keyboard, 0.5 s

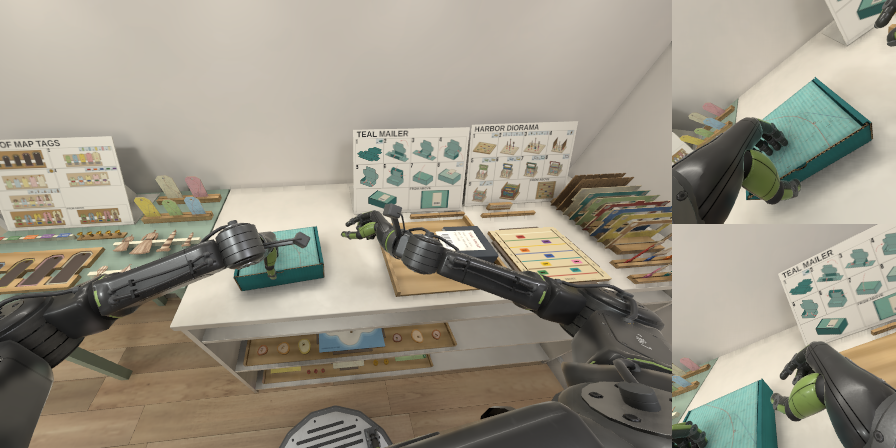R 32 424 430, -82 50 27, 31 0 95, 12, tips 15 28 124, 15 66 125, 7 44 74, -10 40 66, -21 39 60. L -165 482 356, 0 100 0, 19 0 -98, 54, tips 15 -14 124, 21 -82 125, 4 -83 125, -13 -81 122, -28 -82 110. Base. Camera 1404, 0 69 73, 100 0 0

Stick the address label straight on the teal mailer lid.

R> d43 r10 w1 i7 q4 l15 index 1 2 0 L> a56 r41 s13 k1 q4 j4 x1 index 1 1 0 middle -1 2 0
